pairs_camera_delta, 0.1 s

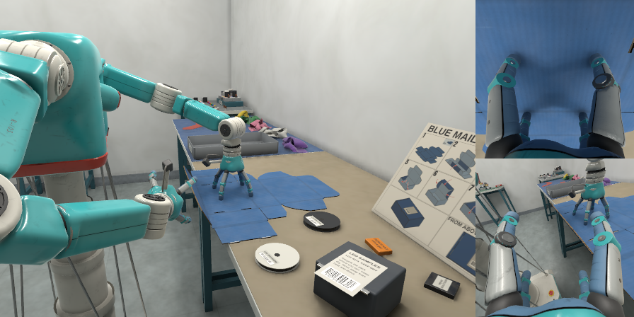R -168 97 789, -3 -4 100, 59 80 5, 126, tips 0 -73 123, 73 0 123, 0 72 123, -72 0 123. L -19 107 1075, 0 96 29, -87 -14 47, 126, tips 0 72 124, 71 0 124, 0 -72 123, -73 0 123. Base. Camera 1229, 0 -96 -29

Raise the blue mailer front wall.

R: position x=+12 y=-2 z=-6 rotation rx=+0.4 ry=-0.3 rz=+0.9 thumb thumb_x=+0 thumb_y=+0 thumb_z=+0 index index_x=+0 index_y=+0 index_z=+0 middle middle_x=+0 middle_y=+0 middle_z=+0 ring ring_x=+0 ring_y=+0 ring_z=+0 | L: position x=-6 y=+11 z=-1 rotation rx=+0.4 ry=+0.1 rz=+0.2 grip=-11 thumb thumb_x=+0 thumb_y=-3 thumb_z=+1 index index_x=-2 index_y=+0 index_z=+1 middle middle_x=+0 middle_y=+2 middle_z=+2 ring ring_x=+6 ring_y=+0 ring_z=+2 | base forward=+0 left=+0 turn_left=+0.0
